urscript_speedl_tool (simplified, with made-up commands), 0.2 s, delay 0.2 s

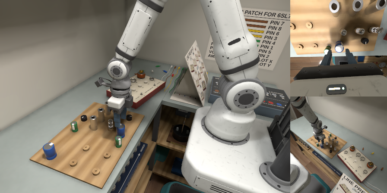R -70 442 533, 0 100 0, 30 0 95, 45. Base. Camera 537, 3 52 85, 100 -6 0

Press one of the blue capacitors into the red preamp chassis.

speedl(in_tool([0.000, 0.007, 0.092, 0.00, 0.00, 0.00]), a=5)
rq_move(151)
set_base([0.000, 0.000, 0.00])
